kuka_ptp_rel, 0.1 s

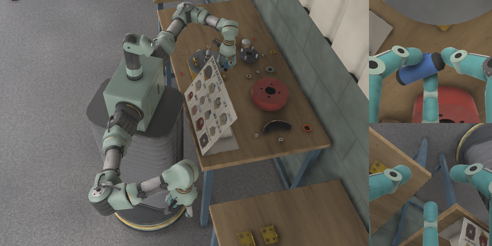R joints 133 75 -109 105 -127 139 28, 379 -450 272, 0 0 -100, -64 77 0, 50, tips 0 -33 147, 29 16 147, -28 17 147. L joints 128 89 -122 115 -124 114 88, 341 479 130, 1 -3 -100, -17 98 -3, 23, tips 0 22 145, 17 -9 146, -16 -9 146. Torso joints 331. Base. Camera 547 -989 1518, -18 58 -80, 96 29 0

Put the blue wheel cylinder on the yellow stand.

R: GRIP(50.1)
L: PTP_REL {A1 -0.60, A2 2.78, A3 2.93, A4 -1.69, A5 -3.58, A6 4.09, A7 -3.12}
L: GRIP(8.8)
